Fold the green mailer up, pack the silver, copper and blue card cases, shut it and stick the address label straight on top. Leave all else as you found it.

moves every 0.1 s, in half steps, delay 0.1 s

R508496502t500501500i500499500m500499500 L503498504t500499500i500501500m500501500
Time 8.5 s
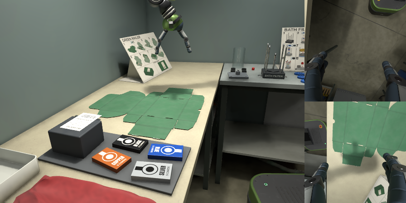C522 R524540508500600500400500507126t500425646i512574647m488574647e588454516 L575553310500600500600500493126t500575645i512426647m488426647e620487371

R503506495502500505500t500509500i500491500m500491500e509518496 L478498513494498508500t500497501i500503501m500503501
R497520483502500514500t500512500i500488500m500488500e526552489 L440502534486492520500t500490504i500508503m500508503
R494534472502500521500t500511499i500489499m500489499e542580483 L404506552477488531500t500496501i500503501m500503501
R494540468504498527500t500510499i500490499m500490499e548584480 L383508566474486538500t500491503i500507502m500507502
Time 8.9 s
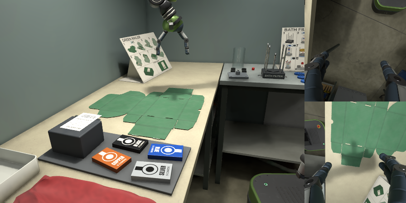C522 R523542506497600501400497507111t500435646i512563647m488563647e589456516 L570554312495600496600505495122t500569648i512430648m488430648e620488372

R499544462506498528500t500511500i500489500m500489500e554582478 L379506578475482541500t500488503i500510503m500510503
R507546456506498528500t500512500i500488500m500488500 L384500591478478543500t500506497i500496498m500496498
R520546452506498528500t500512500i500488500m500488500 L392496602484476541500t500510496
R530542450504498527500t500512500i500488500m500488500 L399492610488474541500
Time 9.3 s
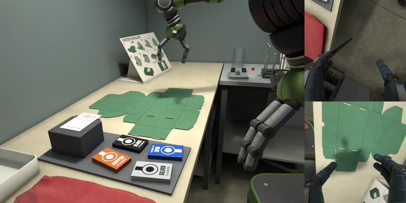C522 R522549500482598503402482506084t500449645i512550647m488550647e598470513 L550555323476595480597525502115t500566648i512434649m488434649e619491381

R542538452504498527500t500512500i500488500m500488500 L407490616491472540500
R551534452504498527500t500512500i500488500m500488500 L415486623494470542500
R561528455503498524500t500512500i500488500m500488500 L421484628499470542500
R568520459503498524500t500512500i500488500m500488500 L425482633503470542500
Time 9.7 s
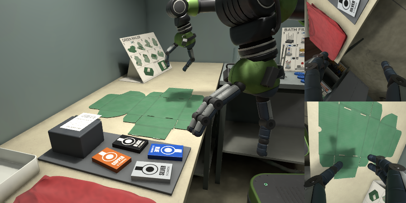C522 R528555492468595506405468504055t500463646i512536647m488536647e611485510 L534553340460587470588546514126t500573646i512428647m488428647e620495391

R575512464502500523500t500512500i500488500m500488500 L435480635508468542500
R577508468500500522500t500505499i500496499m500496499 L446480641511468539500
R582502472501500521500t500515495i500488497m500488497 L458478645517468538500
R581494478499500520500t500504499i500497499m500497499 L467478647520468535500
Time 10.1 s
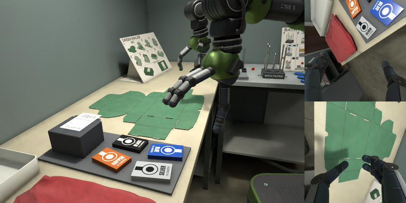C522 R539558487457590506410457504032t500475645i512524646m488524646e628497510 L523551361448577464572563530126t500573645i512428647m488428647e623499400

R582488484500500518500t500513496i500489498m500489498 L478478648524466532500
R583484486500500518500t500496502i500503501m500503501 L488478651527466530500
R583482491498500517500t500506499i500495499m500495499 L499480652530468524500
R582478493498500517500t500493503i500504502m500504502 L508480652534468522500
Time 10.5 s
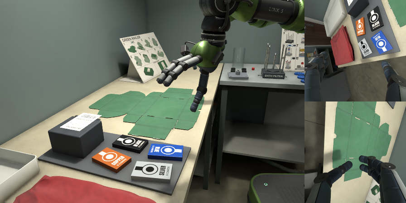C522 R551556484448585506415448504018t500483643i512518645m488518645e644504512 L519547384441572463553569550126t500573645i512428647m488428647e627502407

R581474496496500516500 L517482650536470518500
R580470498496500516500 L527482649537470515500
R578468502496500516500 L535484646539470511500
R577466503497500514500 L543484645541472508500
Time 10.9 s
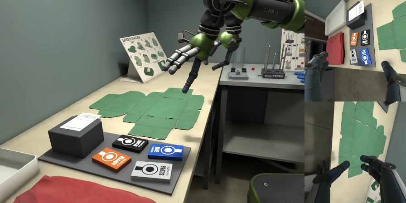C522 R563552483441580505420441505025t500478645i512520647m488520647e658509517 L520544408440572466536562569126t500573645i512428647m488428647e633504413

R576464505496500512500 L549484642543474504500
R574460509497500510500 L557484639543476499500
R573458510498500508500 L562484637545476496500
R572458512499500506500 L569486634544478493500
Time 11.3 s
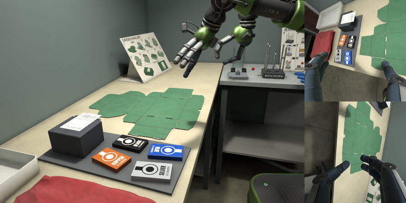C522 R575546484436576503424435506026t500478645i512521647m488521647e671510522 L527542430443578474523546586126t500573645i512428647m488428647e639506417

R571456511500500504500 L575484630543478491500
R570454513 L579484626543480486500
R568452512502502501500 L583482623542482483500
R567454514503502499500 L587482621543484482500
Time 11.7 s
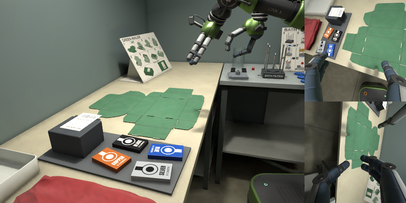C522 R585539486434575503425434506026t500478645i512521647m488521647e680510527 L538540451449585486513524596126t500573645i512428647m488428647e645508419

R554462512 L572484597535486484500
L547490562
R516488504503500499500
L509498509
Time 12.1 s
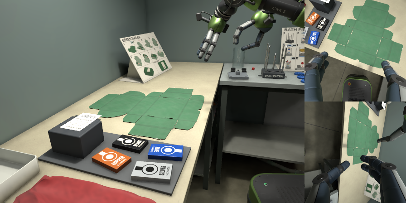C522 R593534488434575504425434506026t500478645i512521647m488521647e685509531 L548538466456590498507506600126t500573645i512428647m488428647e649508419

hold
R503498499500500500500
hold
hold
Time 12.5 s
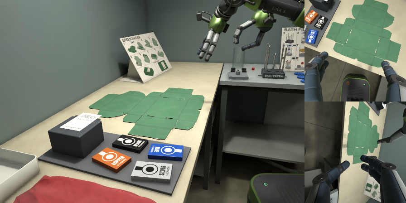C522 R593534488434575505425434505026t500478645i512521647m488521647e685509531 L549538467456590499507505600126t500573645i512428647m488428647e650509419

hold
R505498498 L503496499
hold
hold
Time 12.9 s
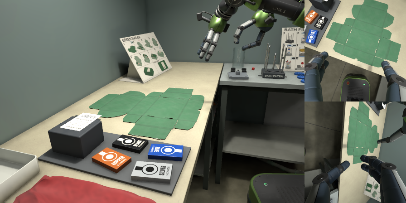C522 R594533488434575505425434506026t500478645i512521647m488521647e685509531 L549538467456590499507505600126t500573645i512428647m488428647e650509419

L503498499
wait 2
B502502498
B509509491
B519519482
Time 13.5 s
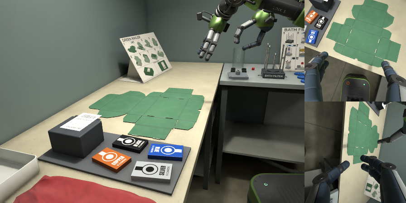C522 R594533488434575505425434506026t500478645i512521647m488521647e685509531 L549538467456590499507505600126t500573645i512428647m488428647e650509419

B529529473
B537536466
B542541461
R495502497 B545544458
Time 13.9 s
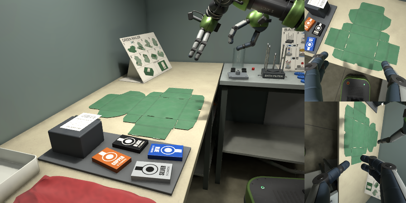C522 R585533486434575509426434511026t500478645i512521647m488521647e678509521 L538537467456590502515505599126t500573645i512428647m488428647e635509412

B544544458
B542540460
B536535465
B529528472
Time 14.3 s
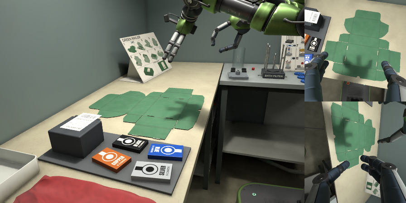C522 R566534481437575518427434520026t500478645i512521647m488521647e664509506 L517538468457590508526504596126t500573645i512428647m488428647e608509403

B519520481
B510510491
hold
hold
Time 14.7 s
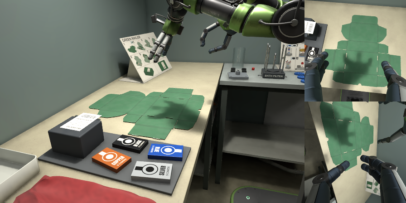C522 R557534480438575521429434524026t500478645i512521647m488521647e657509499 L508538471458590510532505595126t500573645i512428647m488428647e595509400

hold
hold
hold
hold
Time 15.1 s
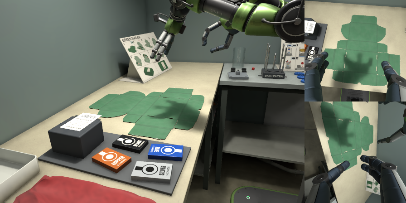C522 R559533481437575521429434525026t500478645i512521647m488521647e657509499 L510538472457590510532505595126t500573645i512428647m488428647e595509400

hold
hold
hold
hold
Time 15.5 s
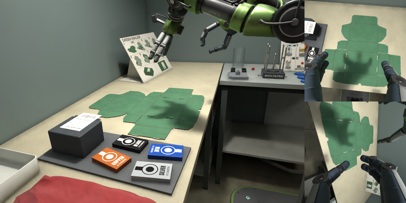C522 R557534481438575521429434524026t500478645i512521647m488521647e657509499 L508538471458590510532505595126t500573645i512428647m488428647e594509400

hold
hold
hold
R501504498 L501504498
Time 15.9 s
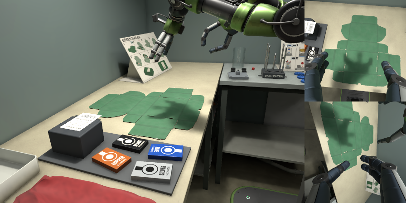C522 R558533481438575521429434524026t500478645i512521647m488521647e657509499 L509538471457590510532505595126t500573645i512428647m488428647e594509400

R503514499e500516500 L503514499e500516500
R504530500e500532500 L503530499e500532500
R503548499e500548500 L503546499e500548500
R503562499e502554501 L503562499e501554498
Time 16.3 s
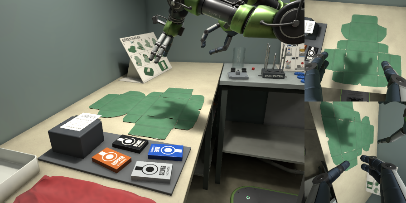C522 R558536481438575521429434524026t500478645i512521647m488521647e657511499 L509540471457590510532505595126t500573645i512428647m488428647e595510400

R501566498e502556501 L501566498e501556498
R503562499e502556501 L503564499e501558498
R503558499e500558500 L503558499e500558500
R503558499e500558500 L503558499e500558500
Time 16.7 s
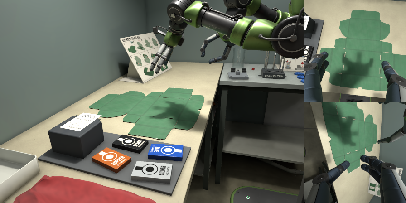C522 R558545481438575521429434524026t500478645i512521647m488521647e658519499 L509550471458590510532505595126t500573645i512428647m488428647e595519400

R501558498e500558500 L503556499e500558500
R501556498e498558499 L503556499e499558502
R501556498e498558499 L501556498e499558502
R500556500e498558499 L501556498e499558502
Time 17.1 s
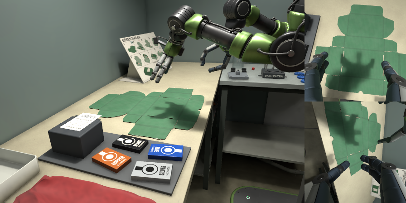C522 R558555481438575521429434524026t500478645i512521647m488521647e658528499 L509559471457590510532505595126t500573645i512428647m488428647e595528400

R502554501e498558499 L501554498e499558502
R502552501e498558499 L502552501e497558501
R503544499e495558497 L502544501e496558503
R503530499e495546497 L502530501e496544503
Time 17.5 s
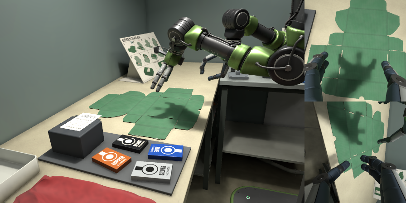C522 R558563481438575521429434524026t500478645i512521647m488521647e658537499 L509568471458590510532505595126t500573645i512428647m488428647e595537400

hold
hold
hold
hold
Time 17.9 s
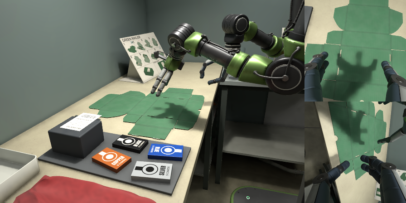C522 R558567481438575521429434524026t500478645i512521647m488521647e657543499 L509572471457590510532505595126t500573645i512428647m488428647e594542400

R497520492 L488540514498500490500
R492540485 L476580528497500480500
R487558478 L471608535494500477500
R485564477 L476610530495500479500
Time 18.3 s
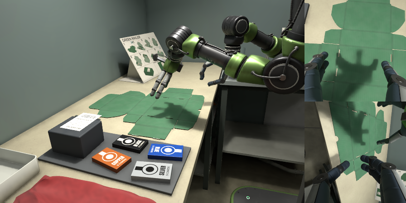C522 R557569480438575521429434524026t500478645i512521647m488521647e657543499 L507576473461592509532504594126t500573645i512428647m488428647e592542402

R486564475 L486596520
R489564474500500500500 L495576509499500493500
R489564474 L501558503
R488560476 L503544499
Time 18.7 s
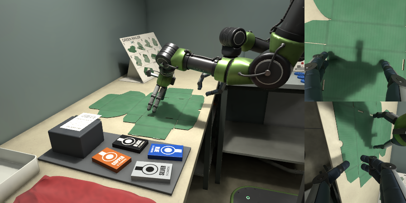C522 R555579476438575521429434524026t500478645i512521647m488521647e656543500 L504592477470595507533503594126t500573645i512428647m488428647e586540406

R491544482 L504532497
hold
Lm500502501
hold
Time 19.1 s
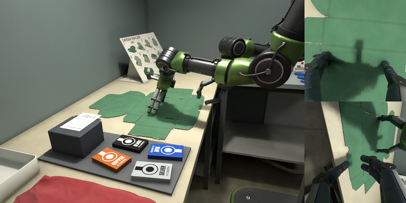C522 R554587473438575522429434524026t500478645i512521647m488521647e654543499 L504594477469595508533502594126t500573645i512428647m488426646e585539406

R497502501 Lm500503502
hold
Lm500504502
hold
R495502502
R492502503 Lm500505502
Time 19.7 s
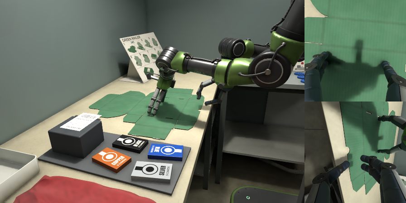C522 R554588473438575521429434524026t500478645i512521647m488521647e654543499 L504594477469595508533502594126t500573645i512428647m488426646e585540406

R492504503
hold
Lm500506502
hold
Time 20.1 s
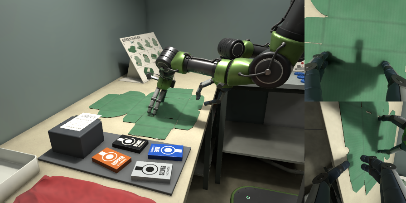C522 R553588473438575521429434524026t500478645i512521647m488521647e654543499 L504594477469595508533503594126t500573645i512428647m488426646e585540406

Lt500500501
R497500501 Lm500507503
hold
R495512502 L502534496m500507503
R492526503499502497500
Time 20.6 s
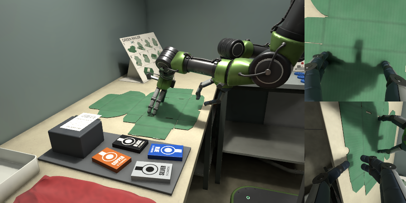C522 R553588473438575521429434524026t500478645i512521647m488521647e654543499 L504594477469595508533502594126t500573646i512428647m488427646e585540406

R486530506 L504536497m500508503
R478522507 L506536496
R475512510 L507536495t500499500
R472504510500500500500 L510536494
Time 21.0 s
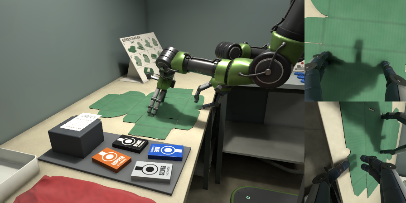C522 R551592474438576522429435525026t500478645i512521647m488521647e652543498 L504594477469595508533502594126t500573646i512428647m488426646e585540406

R480502508503500511500 Lt500499499m500509503
R488502505510500525500
R494504504516500539500 Lt500499500m500510503
R496502503518500548500
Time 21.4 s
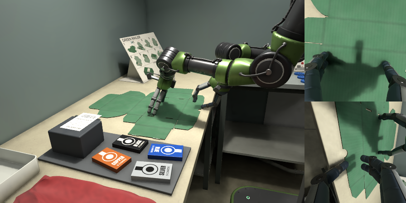C522 R550591474434572523432430524028t500475645i512521647m488521647e652543498 L504594477468595508533503594126t500574645i512428647m488426646e585540406

R495498504519500550500t500504501
R494492504518500552500 Lt500498501m500510504
R489486503518500552500t500505501 L510534494t500497502m500511504
R487480503517500549500t500506500
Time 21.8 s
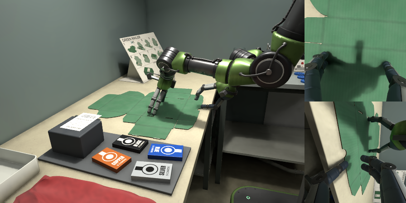C522 R551590474419551529451414517030t500474646i512521647m488521647e660542504 L504594477468594508533503594126t500575644i512428647m488426646e585540406

R483474503517498547500t500508499 Lt500496502m500513504
R477468502514498543500t500510498 Lt500495502
R470466502510498532500t500511498 L511534492t500494503m500515505
R463464506t500510498 L508532493t500493503
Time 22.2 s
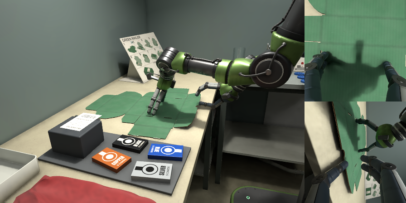C522 R550586475410530532471405509028t500476646i512521647m488521647e663541509 L504594478468594508533503594126t500576644i512428647m488424645e585540406

R457464509501500507500 L507532495m500516505
R457468514496500494500t500499500 L505532494t500492503m500517506
R460468522492500480500t500495501 Lm500518506
R456470534488500471500 Lt500491503m500519506
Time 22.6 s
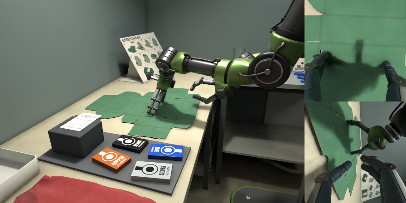C522 R544580476409527532475404509021t500482645i512521647m488521647e662541507 L504594478469595508533503594126t500576645i512428647m488424645e585540406

R463478533490500472500
R476486521t500498500 Lt500490504m500520506
R488494510 L505532494t500489504m500521506
hold
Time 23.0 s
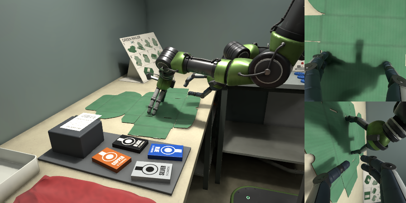C522 R539577480414540530462408513025t500478645i512521647m488521647e659542502 L504594478469595508533503594126t500576644i512428647m488425646e585540407

Lt500488504m500522506
Lm500523506
R498502499498500499500 Lt500487504m500524506
R509502496497500489500
R522504491491498478500 Lt500486505m500525506
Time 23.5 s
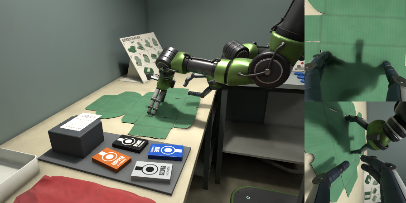C522 R539577481414541530461409514026t500478645i512521647m488521647e658543501 L504594478469595508533503594126t500576644i512428647m488424645e585540407

R534506486488496467500 L505532494m500526506
R541508481487496460500 Lt500485505m500527506
R544508480486496457500
R544510480486496457500 Lt500484506m500528507
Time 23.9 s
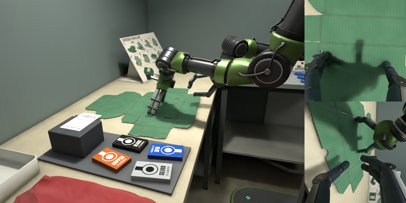C522 R545578478422556526446417518026t500478645i512521647m488521647e658543501 L504594478469595508533503594126t500576644i512428647m488424645e585540407

R537526485486496461500 Lt500483506m500529507
R523550489488496467500 Lm500530507
R507566495492496476500 Lt500482505m500531507
R494572499
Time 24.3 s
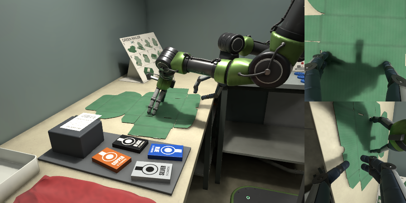C522 R551583476434573520431431521026t500478645i512521647m488521647e655543499 L504594478469595508533502594126t500576645i512428647m488424645e585540407

R490558502 Lt500481506m500532507
Lm500533507
Lt500481506m500534507
Lt500480506
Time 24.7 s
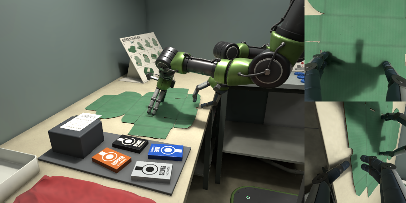C522 R550592476437576519427435521026t500478645i512521647m488521647e653543498 L504594478469595508533502594126t500575645i512428647m488424645e585540407

Lm500535508
Lm500536508
Lt500479506
R492502503t500499501 L504534493m500537507
R484502505 L504536493m500537507
R476502508 L505536494t500478506m500538507
